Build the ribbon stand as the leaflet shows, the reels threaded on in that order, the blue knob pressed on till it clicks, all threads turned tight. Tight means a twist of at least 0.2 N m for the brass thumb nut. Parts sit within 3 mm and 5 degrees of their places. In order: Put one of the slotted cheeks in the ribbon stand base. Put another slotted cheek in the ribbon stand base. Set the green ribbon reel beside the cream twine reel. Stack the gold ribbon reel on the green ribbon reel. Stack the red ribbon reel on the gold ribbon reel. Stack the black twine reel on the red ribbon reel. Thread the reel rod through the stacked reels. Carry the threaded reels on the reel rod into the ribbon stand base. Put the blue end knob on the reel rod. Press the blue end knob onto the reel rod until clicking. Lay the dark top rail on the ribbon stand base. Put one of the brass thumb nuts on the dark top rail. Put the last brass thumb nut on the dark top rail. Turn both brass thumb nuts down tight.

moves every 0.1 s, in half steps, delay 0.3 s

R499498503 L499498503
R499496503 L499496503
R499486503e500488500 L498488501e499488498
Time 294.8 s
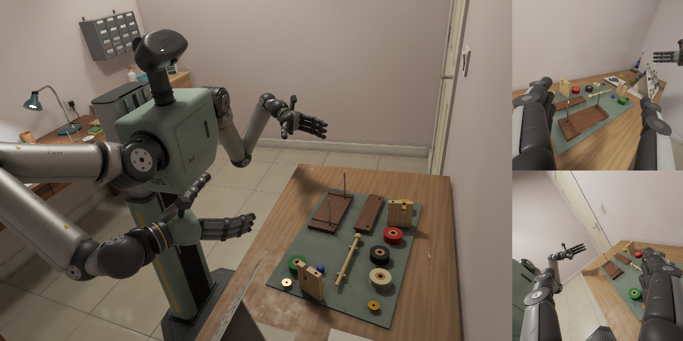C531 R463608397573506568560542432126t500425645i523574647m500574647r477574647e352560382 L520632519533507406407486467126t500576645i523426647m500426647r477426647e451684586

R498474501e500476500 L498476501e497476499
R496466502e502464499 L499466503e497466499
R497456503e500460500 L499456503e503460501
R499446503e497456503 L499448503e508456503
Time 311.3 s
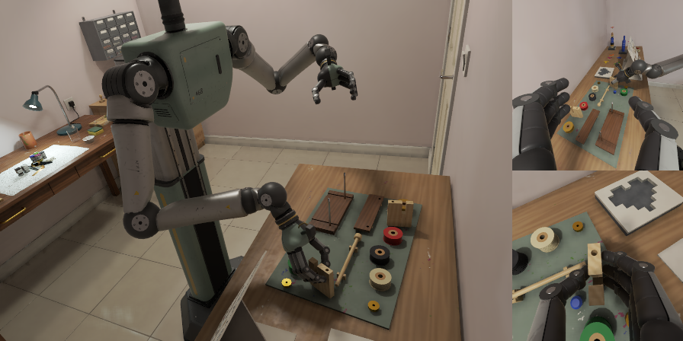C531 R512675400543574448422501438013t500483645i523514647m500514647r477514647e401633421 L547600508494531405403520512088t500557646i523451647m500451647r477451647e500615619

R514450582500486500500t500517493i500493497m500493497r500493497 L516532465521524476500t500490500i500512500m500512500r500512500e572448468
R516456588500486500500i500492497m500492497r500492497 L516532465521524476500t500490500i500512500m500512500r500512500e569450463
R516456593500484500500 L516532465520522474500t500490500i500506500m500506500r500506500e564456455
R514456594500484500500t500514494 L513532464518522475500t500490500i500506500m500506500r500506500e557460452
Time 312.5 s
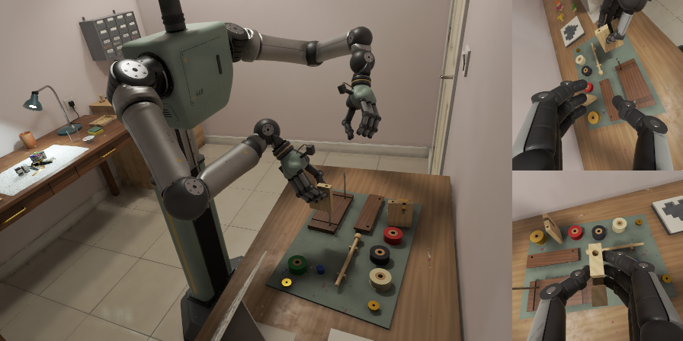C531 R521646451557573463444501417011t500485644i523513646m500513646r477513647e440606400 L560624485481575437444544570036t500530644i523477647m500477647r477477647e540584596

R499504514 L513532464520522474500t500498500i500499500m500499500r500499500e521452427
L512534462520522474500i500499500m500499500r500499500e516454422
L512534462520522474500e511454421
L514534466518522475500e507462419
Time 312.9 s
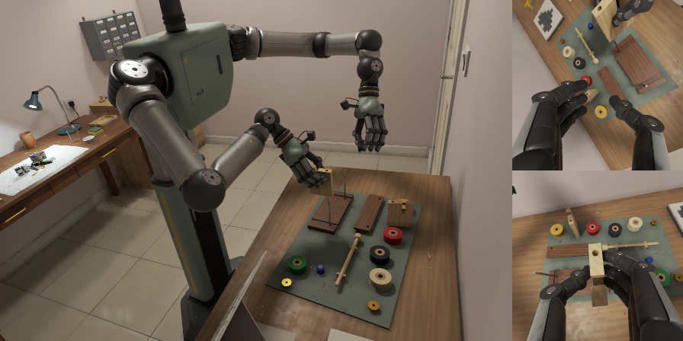C531 R524644462559574467450501413011t500485644i523513646m500513646r477513647e449606405 L564632478486587452466541585031t500526644i523477646m500477646r477477646e547574582

L514534466518524475500
L513536467520522474500
L512534465520522474500
L512536462518522475500
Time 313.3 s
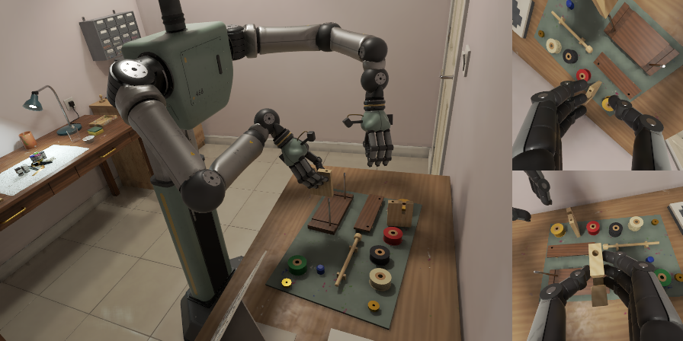C531 R524644462559574467450502413011t500485644i523513646m500513646r477513647e449606406 L568640471495594468488532594031t500526645i523476646m500476646r477476646e550565565

L513536464518524475500
L513536467518524475500
L513538467518522475500
L512544469515518479500
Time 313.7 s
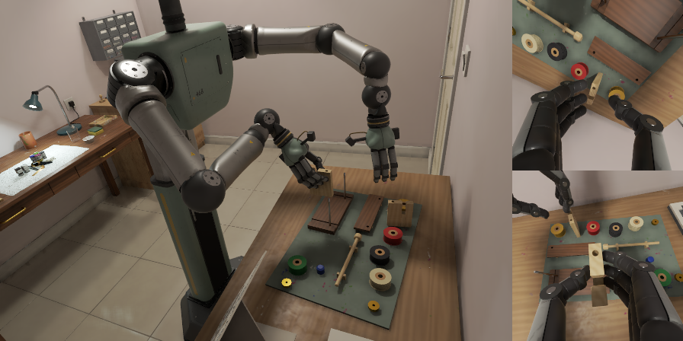C531 R524644462559574467450502413011t500485644i523513646m500513646r477513647e449606406 L572649463508598482509517598032t500526645i523476646m500476646r477476646e548563547

L511546479510512485500
L509540492
L504522500
L499506503500500500500
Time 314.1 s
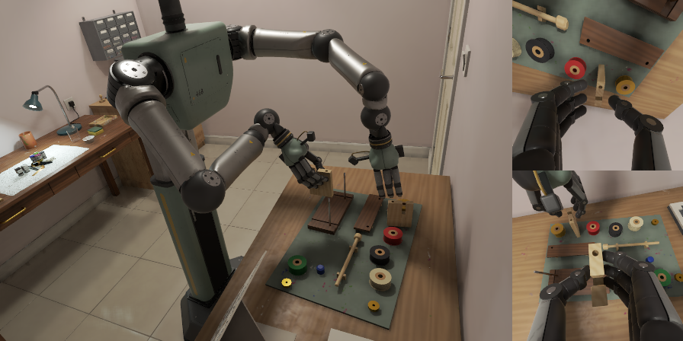C531 R523644462559574467450502413011t500485644i523513646m500513646r477513647e449606406 L576658456521597493526502597032t500526645i523476646m500476646r477476646e543564530

hold
hold
hold
hold
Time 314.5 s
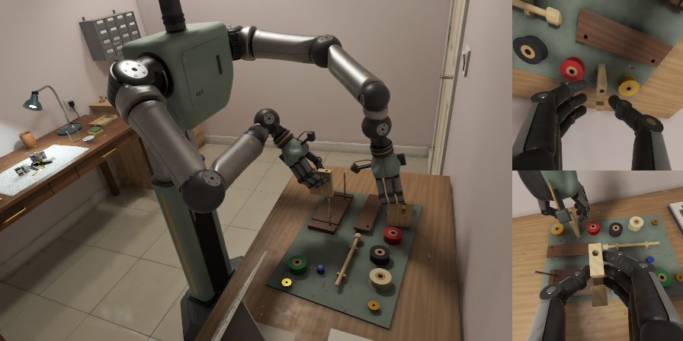C531 R524644462559574467450502413011t500485644i523513646m500513646r477513647e449606406 L577662456523597493527500596032t500526645i523476646m500476646r477476646e541568526

L498498504
L498496504
hold
hold
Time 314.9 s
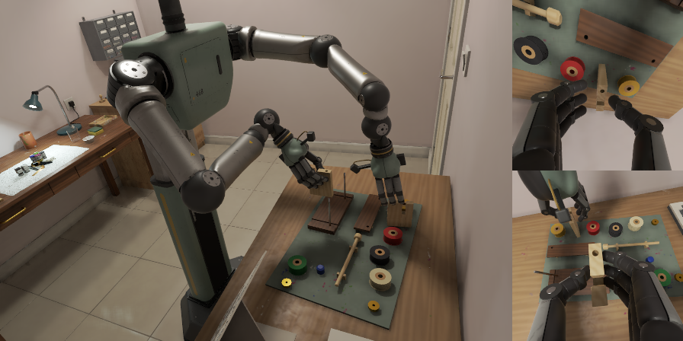C531 R523644462559574467450502413011t500485644i523513646m500513646r477513647e449606406 L577662456523597493527500596032t500526645i523476646m500476646r477476646e541567526

L497498502
hold
R499500503499502503500
R500504504498506504500
R501510506496506505500
R500516504496504505500
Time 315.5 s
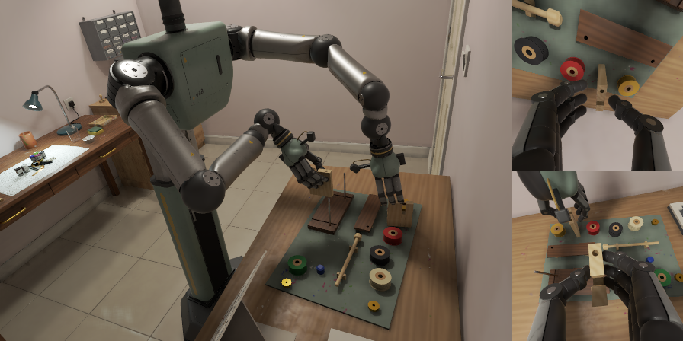C531 R524644462559574467450502413011t500485644i523513646m500513646r477513647e449606406 L577662456523597493527500596032t500526645i523476646m500476646r477476646e541567527

R498520504
R497520502t500513495m500491497r500491496
R497516502
hold
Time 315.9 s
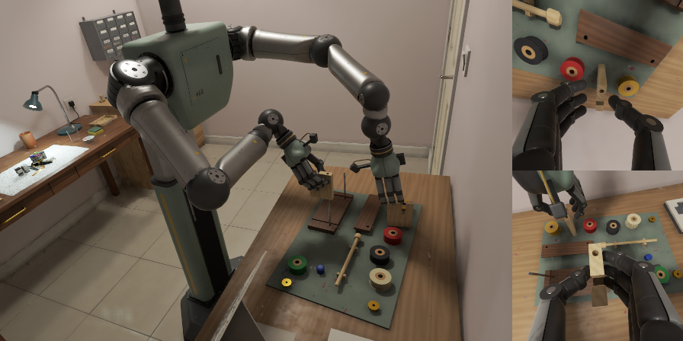C531 R524647462555575463447498415011t500485644i523513646m500513646r477513647e451607408 L577662456523597493527500596032t500526645i523476646m500476646r477476646e541567527

hold
R498498501
hold
R498508501
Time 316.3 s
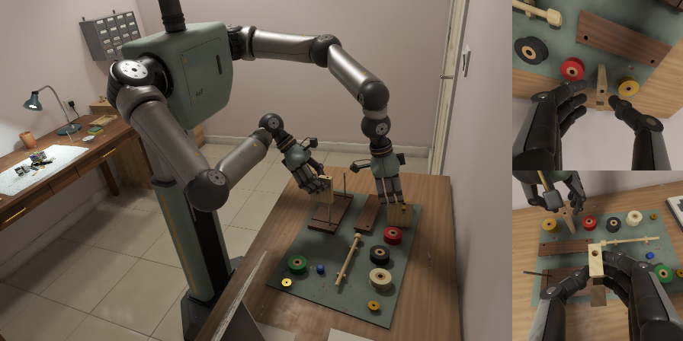C531 R524650463555575463447498415011t500484645i523513646m500513646r477513646e451608409 L577662456523597493527500596032t500526645i523476646m500476646r477476646e541567527

R498524501498498501500
R497542499
R497552502500498500500
R497558502
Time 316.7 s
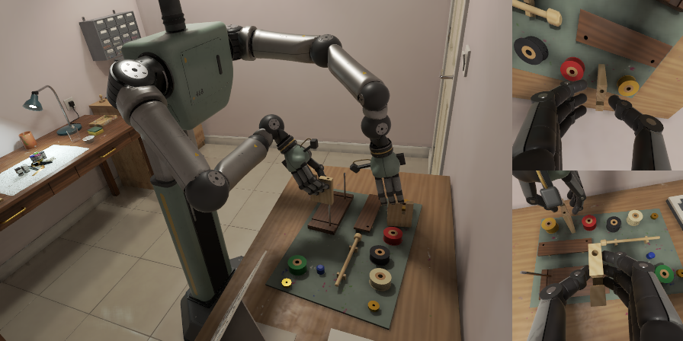C531 R524651462555575463447497415011t500484645i523513646m500513646r477513646e451608409 L577662456523597493527500596032t500526645i523476646m500476646r477476646e541567527

R497558502
R497552502
R497542502
R497526502
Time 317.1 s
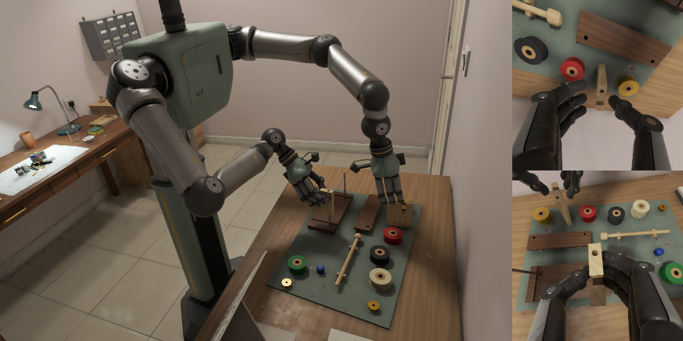C531 R524663462555575463448497415011t500484645i523513646m500513646r477513646e447613411 L577662456523597493527500596032t500526645i523476646m500476646r477476646e541567527

hold
R497500502
hold
hold
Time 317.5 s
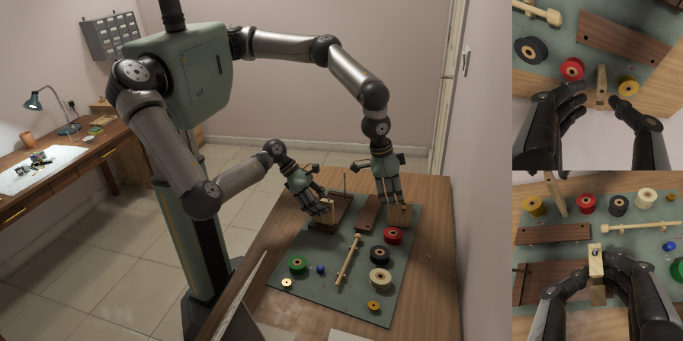C531 R524671462555575463448497415011t500484645i523513646m500513646r477513646e444617413 L577662456523597493527500596032t500526645i523476646m500476646r477476646e541567527

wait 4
R498500504
R498502504502500499500
R497504502
R497504502
hold
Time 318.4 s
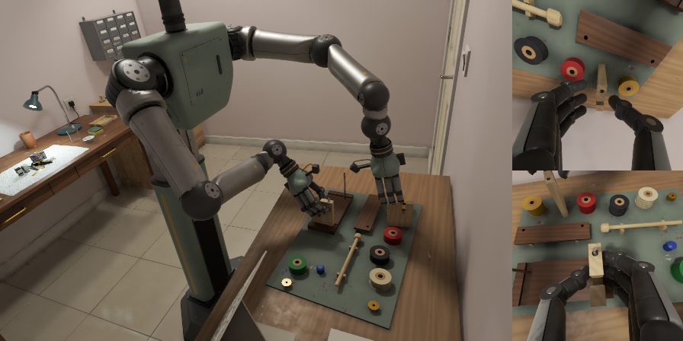C531 R524672462555575464448497415011t500484645i523513646m500513646r477513646e444617413 L577662456523597493527500596032t500526645i523476646m500476646r477476646e541567527

hold
R498496501
R498492501
hold
hold
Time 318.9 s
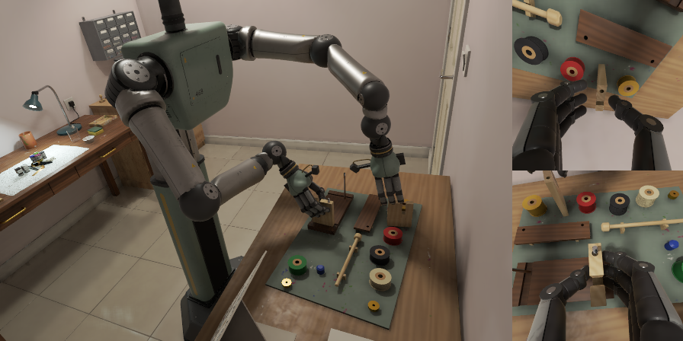C531 R524672462556575464448498415011t500484645i523513646m500513646r477513646e443618413 L577662456523597493527500596032t500526645i523476646m500476646r477476646e541567527

R497496502
hold
hold
R497504502
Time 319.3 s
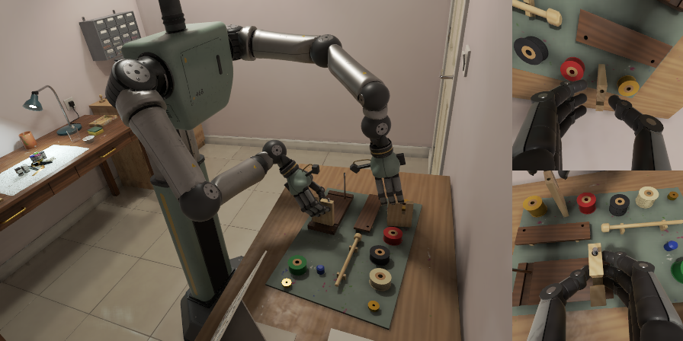C531 R524672462556575464448498415011t500484645i523513646m500513646r477513646e444618413 L577662456523597493527500596032t500526645i523476646m500476646r477476646e541567527

R497508502502498499500
hold
hold
hold
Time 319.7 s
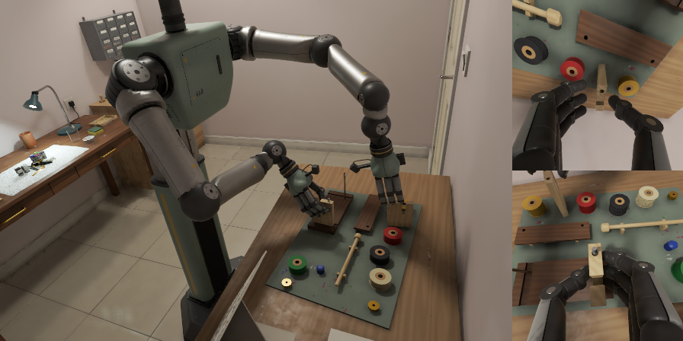C531 R524672462556575464448498415011t500484645i523513646m500513646r477513646e443618413 L577662456523597493527500596032t500526645i523476646m500476646r477476646e541567527

hold
R498500504t500507498i500496499m500495498r500496499
R498502504t500500499i500499500m500499500r500499500
Rt500499500i500501500m500501500r500501500
Rm500501500
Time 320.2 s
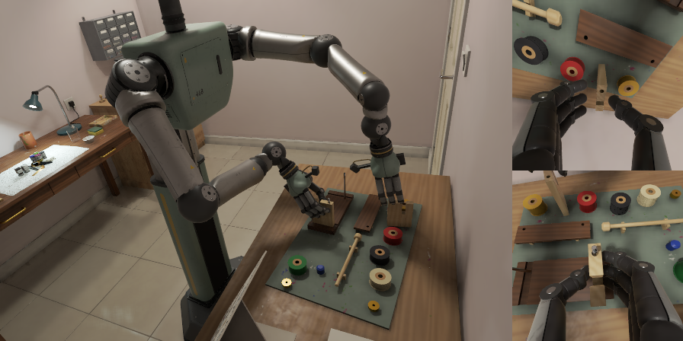C531 R524673462556575465449499414011t500484645i523513646m500513646r477513646e442618413 L577662456523597493527500596032t500526645i523476646m500476646r477476646e541567527

R498498501499500498500t500499500i500501500m500501500r500501500
Ri500502500m500501500r500501500
Rt500495500i500505500m500505500r500505500
Rt500491500i500508500m500509500r500509500
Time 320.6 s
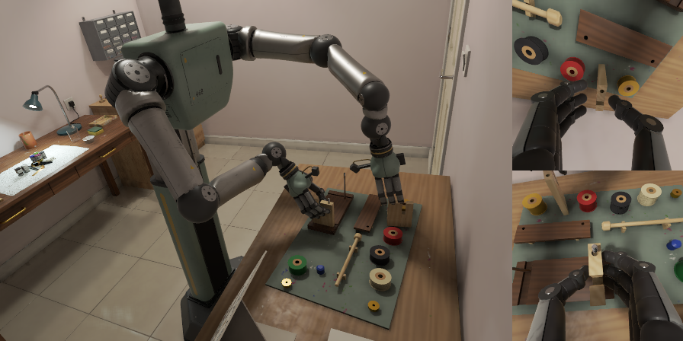C531 R524673462556575465449499414014t500482645i523515646m500515647r477514647e442619413 L577662456523597493527500596032t500526645i523476646m500476646r477476646e541567527

Rt500493500i500507500
Ri500505500
hold
hold
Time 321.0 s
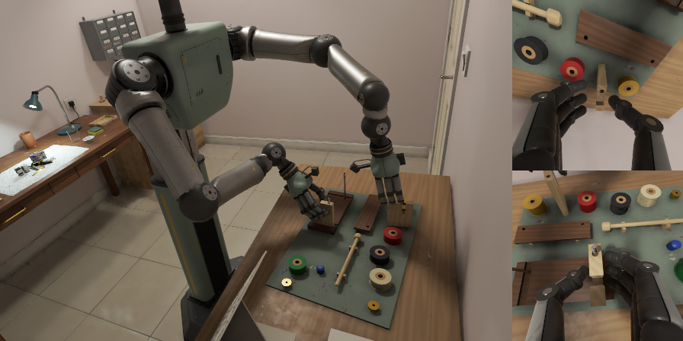C531 R524673462557574465449499414025t500477645i523520647m500520647r477520647e443618413 L577662456523597493527500596032t500526645i523476646m500476646r477476646e541567527

Ri500501500 L509510507499498498500
L519524508
L516538504
L512546500
L508548498
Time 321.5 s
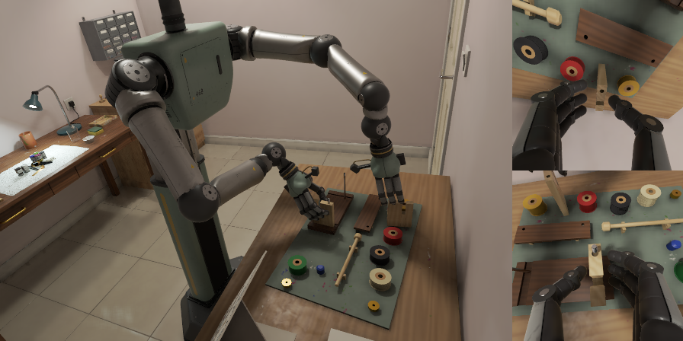C531 R524673462557574465449499414031t500474645i523524647m500524647r477524647e443618413 L578663456523597493527500596032t500526645i523476646m500476646r477476646e541568527

L508546498
L508540498
L506532499
L502516499
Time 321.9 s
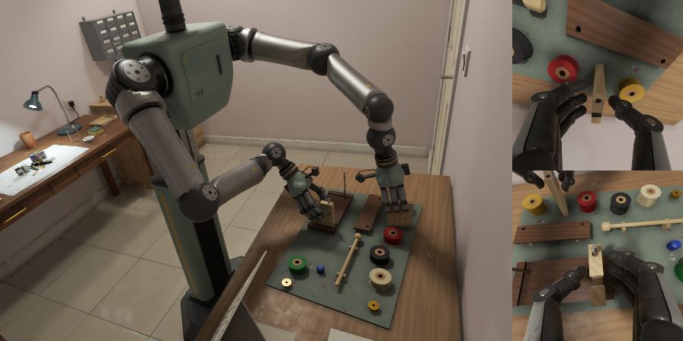C531 R524673462557575465449499414031t500474645i523524647m500524647r477524647e442618413 L582673457523597494526500596032t500526645i523476646m500476646r477476646e538574524

hold
R498498504
L498498504
R498494504 Lt500499500i500501500m500501500r500501500
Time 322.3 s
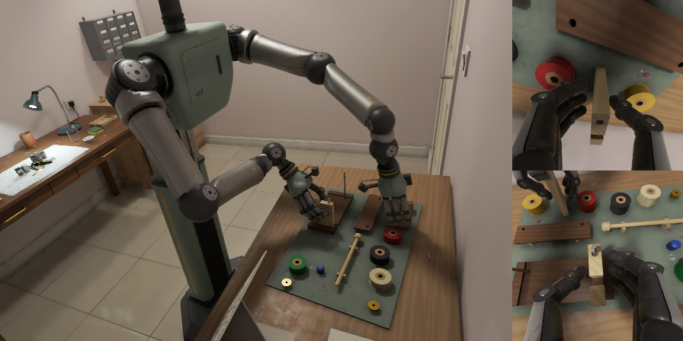C531 R524673462557575465449499414031t500474645i523524647m500524647r477524647e443618413 L583680456524597494526500596032t500526645i523476646m500476646r477476646e534579520

R490478506 Lt500496500i500505500m500505500r500505500
R480456514
R468434521502498499500 Lt500496500i500505500m500505500r500505500
R461424524506494499500 Lt500496500i500505500m500505500r500505500
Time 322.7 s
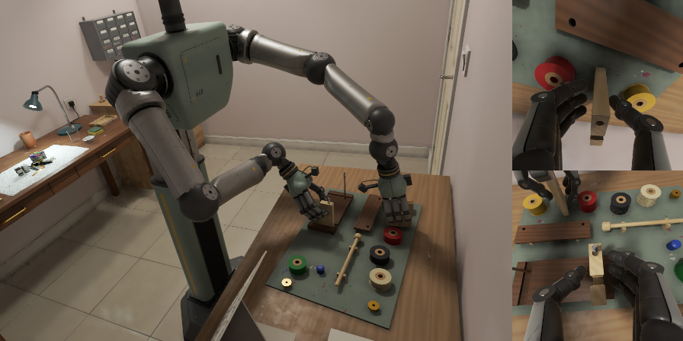C531 R524673462557574465449499414031t500474645i523524647m500524647r477524647e443618413 L583680456524597493526500596031t500525645i523476646m500476646r477476646e534579520

R460442522513488495500 Lt500496500i500505500m500505500r500505500
R465466519520482490500 Lt500496500i500505500m500505500r500505500
R472482515520482490500 Lt500496500i500505500m500505500r500505500
R478488511515484491500 Lt500496500i500505500m500505500r500505500
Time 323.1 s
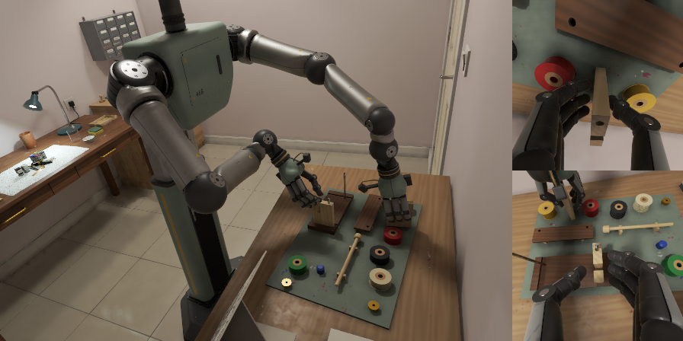C531 R518660466558575468451501413031t500474645i523524647m500524647r477524647e449608408 L583680456524597493526500596022t500521645i523482646m500482646r477482646e534579520

R485490514514486492500 Lt500501500i500505500m500505500r500505500
R487490513511488491500e369582542 L499496503t500497499i500501499m500501499r500501499
R490490515509490492500e370576559 L498490504t500491496i500503498m500503498r500503498
R490490511509490492500 L498486504t500484493i500505497m500505497r500505497
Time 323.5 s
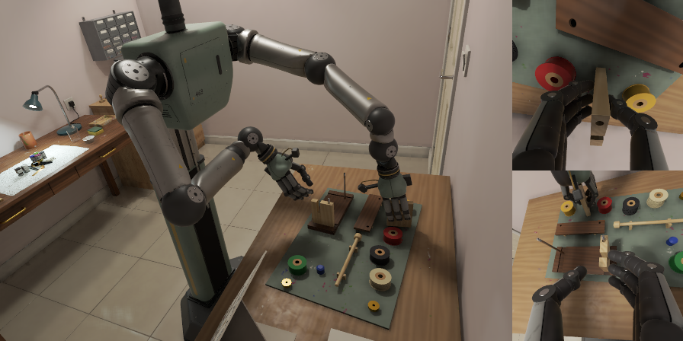C531 R512655469566574486463516409031t500474645i523524647m500524647r477524647e434613403 L583680456524597493526500596013t500518645i523487647m500487647r477487647e535579520

R489494504508492493500e373560592 L499484503t500483493i500507497m500507497r500507497
R491492508508492493500e395546601 L499484503t500485494
R490494506508492493500e405536610 L499484503t500486495i500508497m500508497r500508497
R487498501509492492500e417524610 L500482504
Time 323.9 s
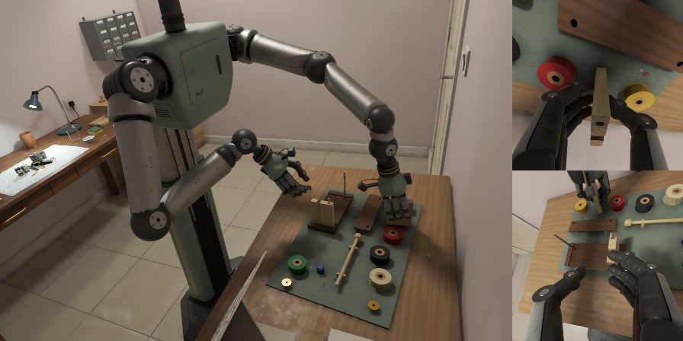C531 R511653471570571498472525408031t500474645i523524647m500524647r477524647e406630415 L583679456524597493526500596012t500517644i523488646m500488646r477488646e535578520

R482504501512488493500e435514597 L498480504
R479506503513486495500e460506561 L498480504
R478510506515486493500e475496517 L499484503503512498500
R478518511518482491500e475488482 L499490503511548496500e498480489
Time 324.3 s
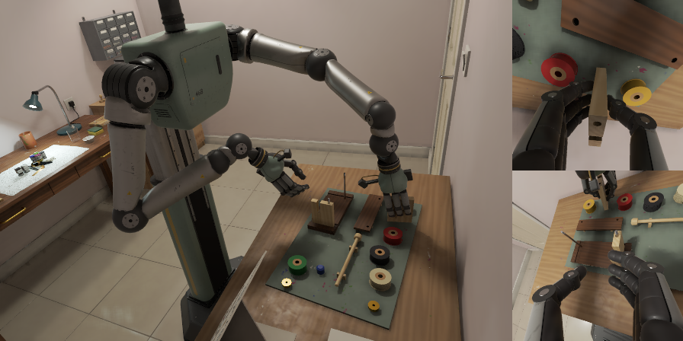C531 R509652472573568507479532408031t500474645i523524647m500524647r477524647e385638437 L583675456524597493526500596011t500516644i523488646m500488646r477488646e536576521

R478524511520480490500e476484468 L498496501519580493500e496474486
R481522507516484492500 L498496501522594494500
R487514505510488494500 L497498502522596494500
R493506504 L499498505522596494500
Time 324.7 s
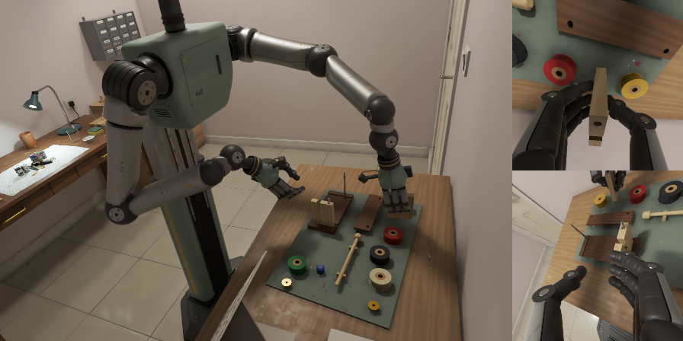C531 R505655473575562523491543410031t500474645i523524647m500524647r477524647e376637444 L583673456524597493541496591011t500516644i523488646m500488646r477488646e537573522

L499498505524596493500
R499498503500500500500 L499498505524596493500
L497498502522596494500e495496496
L499498503522596494500
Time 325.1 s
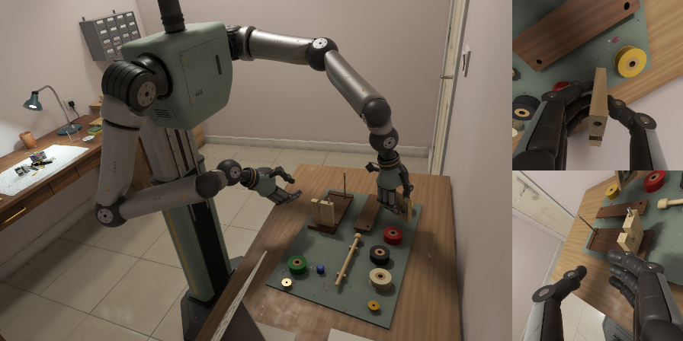C531 R502658474575556535501551414031t500474645i523524647m500524647r477524647e373635439 L583672456524597493590481540011t500516644i523488646m500488646r477488646e537567519

L500498504521596492500e502504499
R499500503 L499496503521596492500e501504502
L498498504522596494500e499506498
L498498501522596494500e496502493
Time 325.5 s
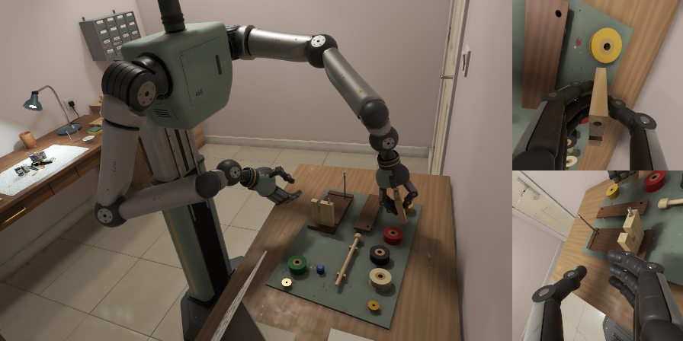C531 R502658474575556535501551414031t500474645i523524647m500524647r477524647e373634439 L583672456524597494591476466011t500516644i523488646m500488646r477488646e536565518

L494496506520586495500e499496498
L484482516512556500500e515486517
L475470532507530508500e523474535
L463460548505524513500
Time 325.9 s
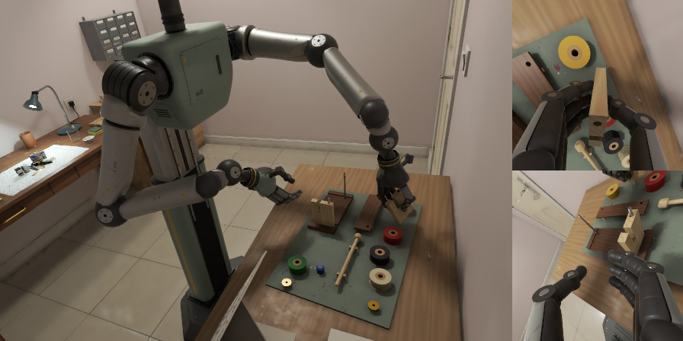C531 R502658474575557535501551414031t500474645i523524647m500524647r477524647e373635439 L583672456524597494543483411011t500516644i523488646m500488646r477488646e536565518

L455452557507526515500
L449448559506528517500
L449446559507528519500
L447446560510530520500
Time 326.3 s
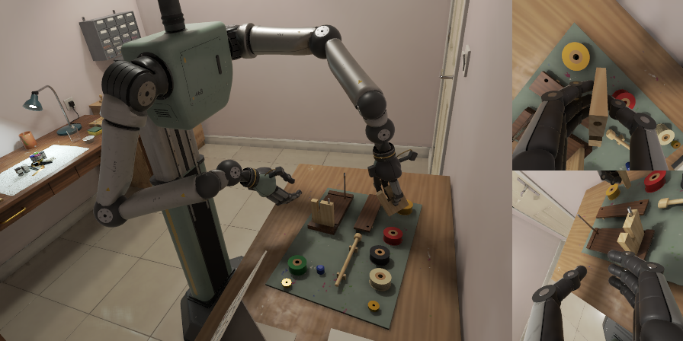C531 R502658474575556535501551414031t500474645i523524647m500524647r477524647e373634439 L578667462518598494513491401011t500516644i523488646m500488646r477488646e541558526

L447448560510530520500
L448448561509530518500
L447452560509530518500
L447460560510530520500
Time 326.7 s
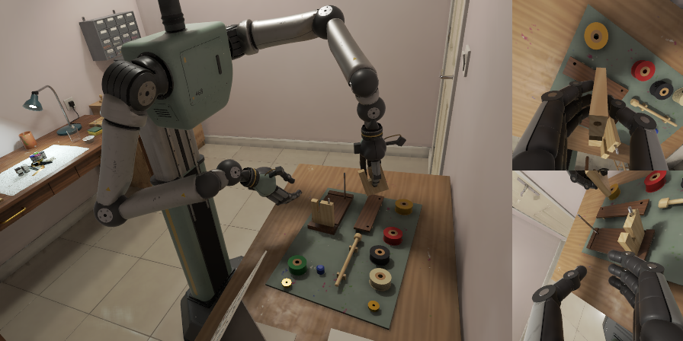C531 R502658474575556535501551414031t500474645i523524647m500524647r477524647e373634439 L566656474504600496492497400011t500516644i523488646m500488646r477488646e545547538

L448472557510528520500
L449486554509526518500
L453498547507524515500
L470510532504516511500
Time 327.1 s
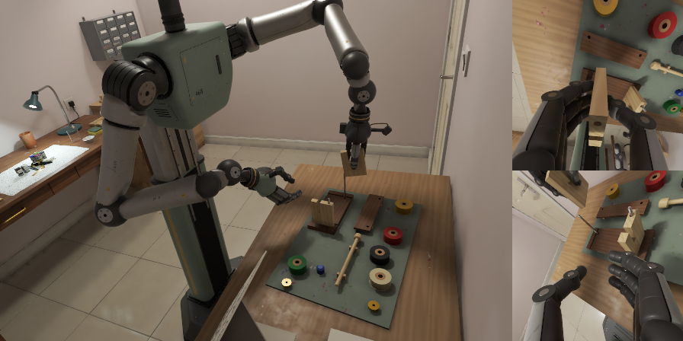C531 R502658474575556535501551414031t500474645i523524647m500524647r477524647e373634439 L554647486491600503469500405011t500516644i523488646m500488646r477488646e547539547

L483516518504510507500
hold
hold
hold
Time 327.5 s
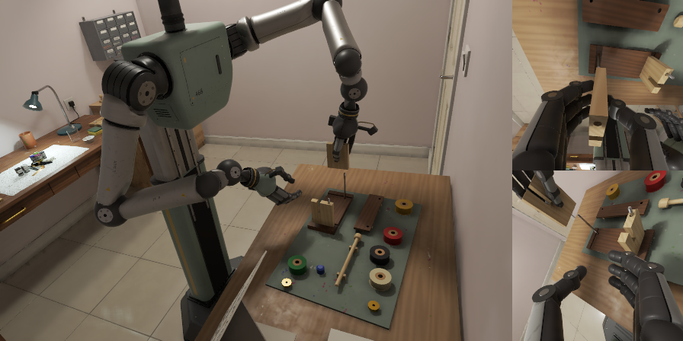C531 R502658474575557535501551414031t500474645i523524647m500524647r477524647e373634439 L545646495481598509454499411011t500516644i523488646m500488646r477488646e547537551

hold
L502506499502502499500
L505512497504502495500
L503516498
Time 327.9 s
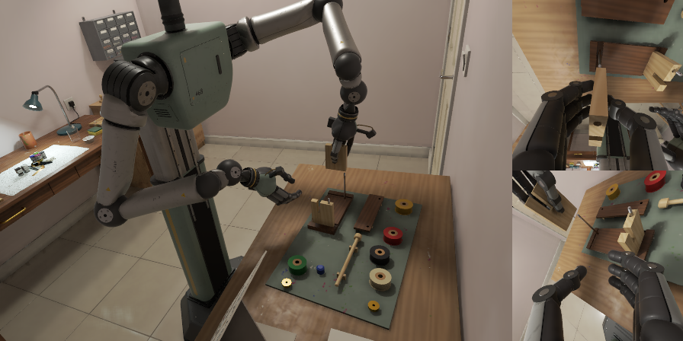C531 R502658474575557535501551414031t500474645i523524647m500524647r477524647e373634439 L544647496480597511452500412011t500516644i523488646m500488646r477488646e547538551

L500514500
L498508501
hold
hold
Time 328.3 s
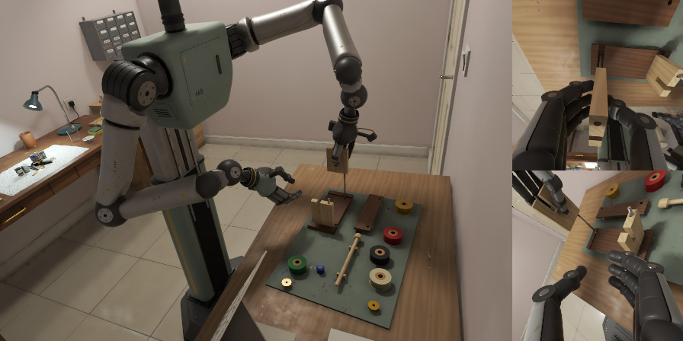C531 R502658474575557535501551414031t500474645i523524647m500524647r477524647e373634439 L545651496482597513451503413011t500516644i523488646m500488646r477488646e547540548

hold
L498510501502502499500
L498518501
L498514501
hold
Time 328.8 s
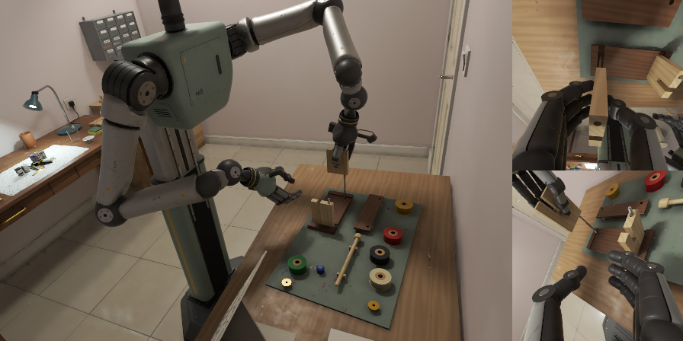C531 R502658474575557535501551414031t500474645i523524647m500524647r477524647e373634439 L545651496482597513451503413011t500516644i523488646m500488646r477488646e547540547

hold
hold
L498516501
L500536500e505538497
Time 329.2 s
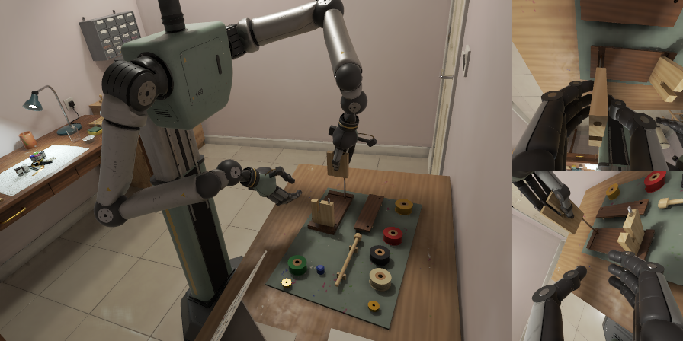C531 R502658474575557535501551414031t500474645i523524647m500524647r477524647e373634439 L545654496482597514450504413011t500516644i523488646m500488646r477488646e547542546

L498550501
L498554501
L498558501
L498556501
L497546499
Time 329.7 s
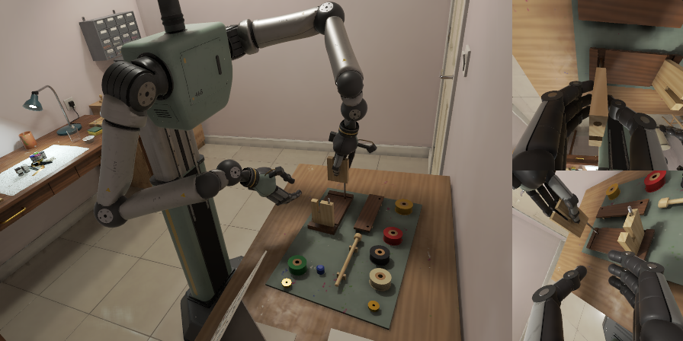C531 R502658474575557535501551414031t500474645i523524647m500524647r477524647e373635439 L545661496482597514450504413011t500516644i523488646m500488646r477488646e547548545

L498534501e499532498
Re503500501 L498518501
Le498510501
L497496499497500499500
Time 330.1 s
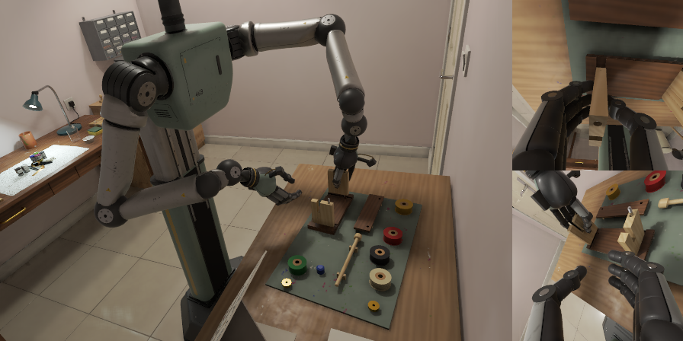C531 R502658474575557535501551414031t500474645i523524647m500524647r477524647e373635439 L545673496482597515450504413011t500516644i523487646m500487646r477488646e547556542

hold
hold
L498500501
L499502503502502499500
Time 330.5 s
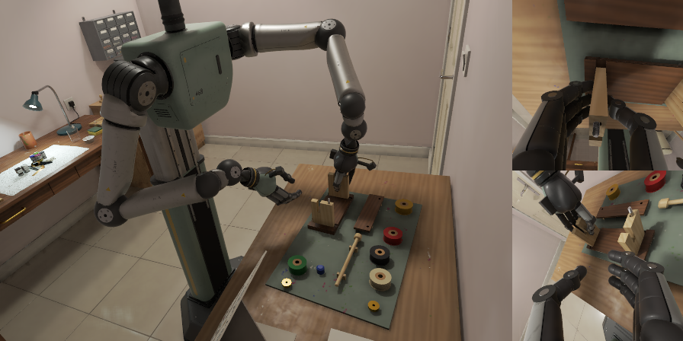C531 R502658474575557535501551414031t500474645i523524647m500524647r477524647e373635440 L545676496483598514451503413011t500516644i523487646m500487646r477488646e547559543

L499506503
L498506501
hold
hold
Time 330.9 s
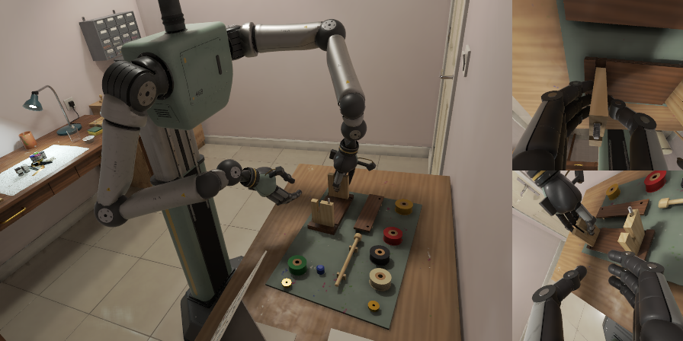C531 R502658474575557535501551414031t500474645i523524647m500524647r477524647e373635440 L545676496483597514450504413011t500516644i523487646m500487646r477488646e547559542

L498498501
L498492501
hold
R498498501
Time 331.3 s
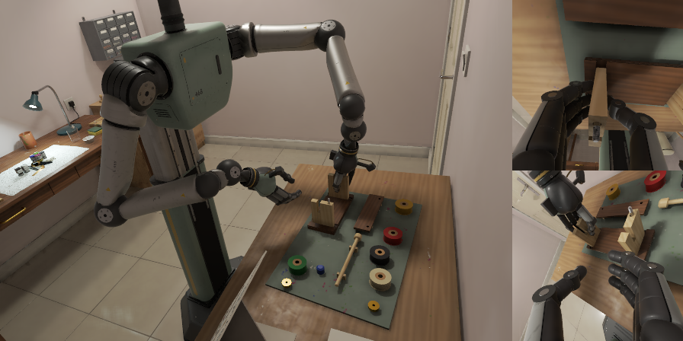C531 R502658474575557535501551414031t500474645i523524647m500524647r477524647e373635440 L545677496483597514450504414011t500516644i523487646m500487646r477487646e547560542

hold
hold
L499502503
L500508500
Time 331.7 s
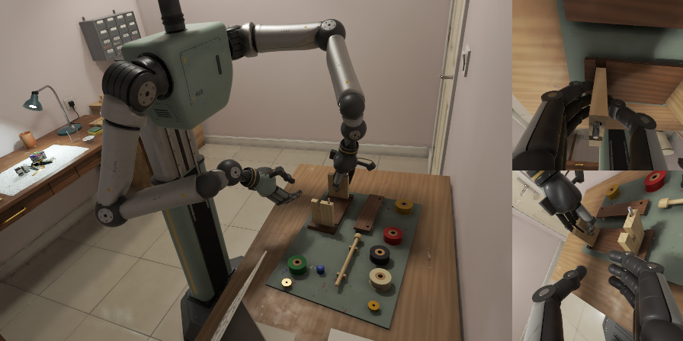C531 R502658474575557535501551414031t500474645i523524647m500524647r477524647e373635440 L545676496483597514450504414011t500516644i523487646m500487646r477488646e547559542

L498506501
hold
hold
hold
L500500500t500493498i500504499m500504499r500504499
